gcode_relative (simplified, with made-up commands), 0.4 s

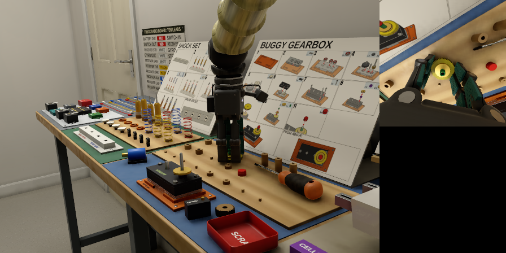R 910 -65 20, 0 1 -100, -90 -43 -1, 48. Camera 213 -556 291, 73 64 -24, 65 -76 -6

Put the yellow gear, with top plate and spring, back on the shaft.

G91 G1 X0.0 Y0.3 Z23.5 A0.0 B0.0 C0.0 S43.9
